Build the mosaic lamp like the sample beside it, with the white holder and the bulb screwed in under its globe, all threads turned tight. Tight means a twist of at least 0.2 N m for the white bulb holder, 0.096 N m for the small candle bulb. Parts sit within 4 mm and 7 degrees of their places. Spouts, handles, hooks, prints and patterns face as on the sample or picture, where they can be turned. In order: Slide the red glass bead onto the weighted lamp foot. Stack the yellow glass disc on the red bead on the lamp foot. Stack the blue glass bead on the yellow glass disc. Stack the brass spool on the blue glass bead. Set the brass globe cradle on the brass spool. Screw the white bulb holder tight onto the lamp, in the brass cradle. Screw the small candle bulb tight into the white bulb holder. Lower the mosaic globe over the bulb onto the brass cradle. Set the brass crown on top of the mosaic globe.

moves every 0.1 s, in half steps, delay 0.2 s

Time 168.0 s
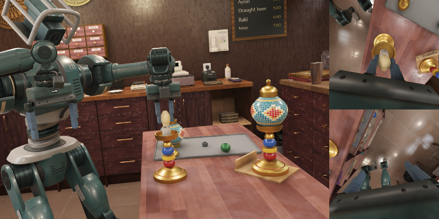C510 R421545450500600500436500423110e353505424 L496555501500600500599500516032e498511575

hold
L500498500500492500500
L500500500500454500500e500494500
L500500500500412498500
L500500500500390498500
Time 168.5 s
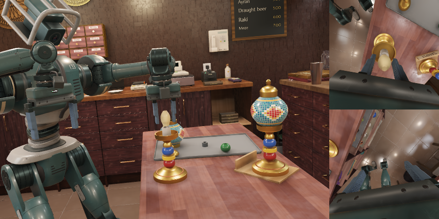C510 R421545450500600500436500423110e353505424 L496556500500600500598500521047e498511575

L500500500500386498500
L500500500500384500500
L500500500500384498500
L500500500500386498500e499492504
L500500500500386498500
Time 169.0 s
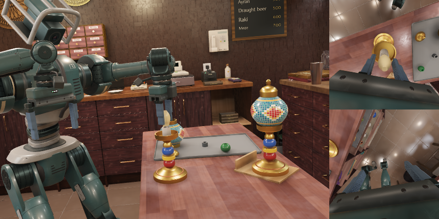C510 R421546450500600500436500423110e353505424 L496556500500600500537500593047e498510575

L502498500500384500500
L500498500498384500500
L500500500500386498500
L500500500500386498500
L500500500500386498500
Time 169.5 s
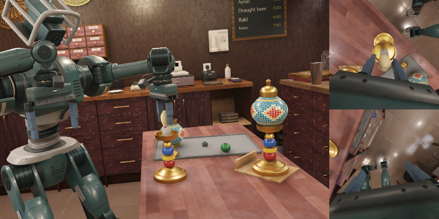C510 R421545450500600500436500423110e353506424 L496555500500600500439500580047e497509575

L500500502500386498500
L500500500500384498500
L500500500500386500500e500492500
L500500500500386500500
L500500500500384498500
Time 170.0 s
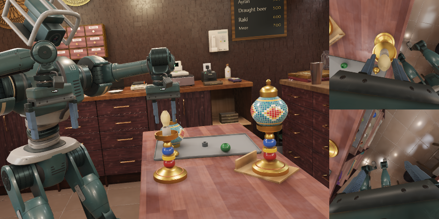C510 R421545450500600500436500423110e353506424 L496555500500600500401500490047e497508575

L500502500500384498500
L500500500500384498500
L500500500500384498500
L498498500500386498500e498488502
L498500500500386500500
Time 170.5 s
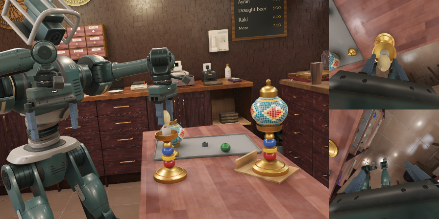C510 R421546450500600500436500423110e353505424 L496556500500600500457500409047e497507575

L500500500500386500500
L502500500500384498500
L500500500500386498500
L500500500500386498500
L500500500500392500500
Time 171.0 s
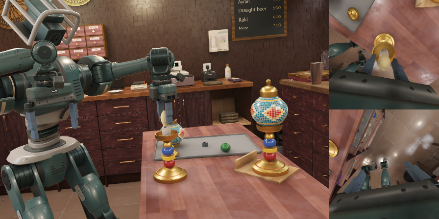C510 R421545450500600500436500423110e353506424 L496555500500600500555500417047e497505575

L500500500500430500500
L500500500500472500500
hold
hold
L500500500500500500481
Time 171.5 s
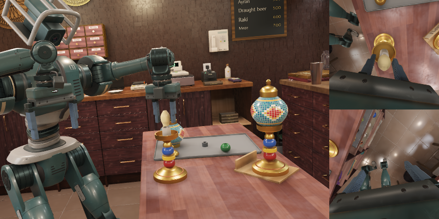C510 R421545450500600500436500423110e353506424 L496555500500600500593500464047e497505575

hold
hold
hold
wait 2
L500500500500508500500
L500500500500546500500
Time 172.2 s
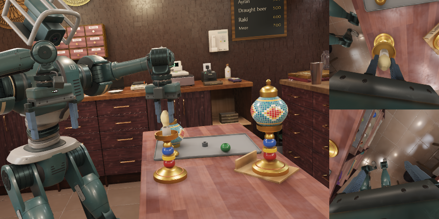C510 R421545450500600500436500423110e353506424 L496555500500600500593500464031e497505575

L500500500500588502500
L500500500500610502500
L500500500500614502500e500500500
L500500500500616502500
L500500500500616502500
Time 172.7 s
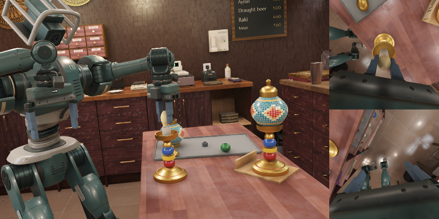C510 R421545450500600500436500423110e353506424 L496555500500600500571500430031e497506575

L500500500500616502500
L500500500500614500500
L500500500500614500500
L500500498502614502500
L500500498502616502500
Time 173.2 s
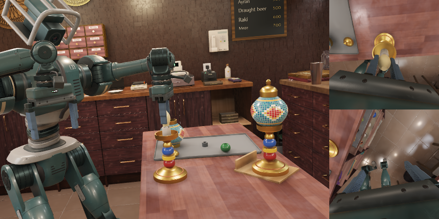C510 R421546450500600500436500423110e353505424 L496556500500600500476500403031e497507575

L500500498500616500500
L500500498498614500500e500498502
L500500498500616502500
L500500498500616502500
L500500498500616502500
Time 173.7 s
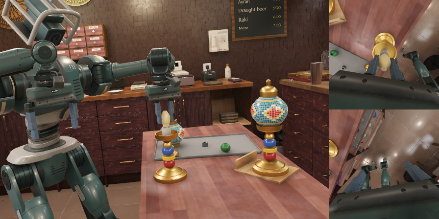C510 R421545450500600500436500423110e353505424 L496556500500600500402500479031e497508575

L500500498498616502500
L498500498501616504500
L498500498501616504500
L498500498500616502500
L498500498500614502500
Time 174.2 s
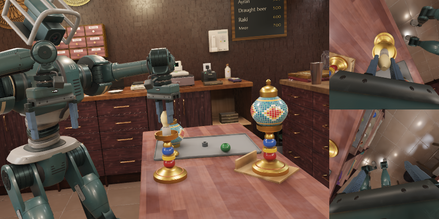C510 R421545450500600500436500423110e353505424 L496556500501600500432501573031e498509575

L498500498502614502500
L498500498502616502500e499498496
L498500498502616502500
L498500500500616502500
L498500500500616502500
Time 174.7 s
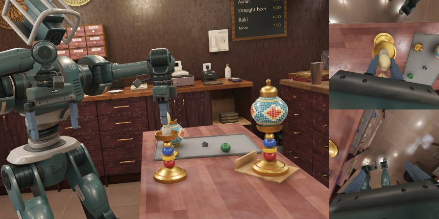C510 R421545450500600500436500423110e353505424 L496556500500600500518500598031e498510575

L498500500502614502500
L498500500502608502500
L498500500500570502500
L498500500500528500500
hold
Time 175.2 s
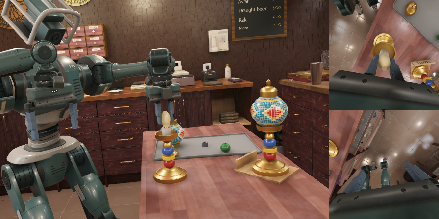C510 R421546450500600500436500423110e353505424 L496556500500600500596500528031e498511575

hold
L500500500500500500515
hold
L500500500
hold
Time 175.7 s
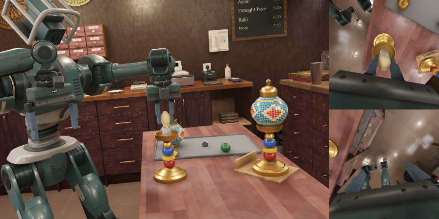C510 R421546450500600500436500423110e353505424 L496556500500600500599500515036e498511575

L500500500500474500500
L500500500500432500500
L500500500500400500500e500494498
L500500500500386500500
L500500500500384498500
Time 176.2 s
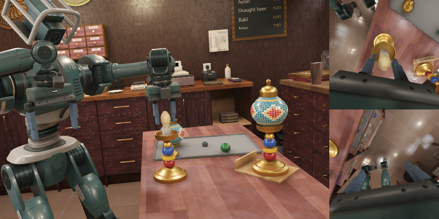C510 R421545450500600500436500423110e353505424 L496556500500600500593500536046e498511575

L500500500500386498500
L500500500500386498500
L500500500500384498500
L500500500500386498500e500494500
L500500500500384498500
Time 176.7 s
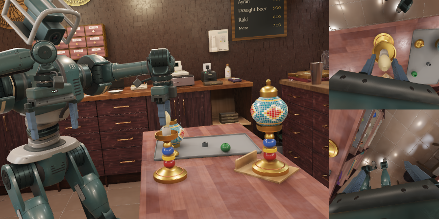C510 R421546450500600500436500423110e353505424 L496556500500600500518500598046e498510575

L500500500500386498500
L500502500500386500500
L500500500498386500500e499492504
L500500500500386498500
L500498500500384498500
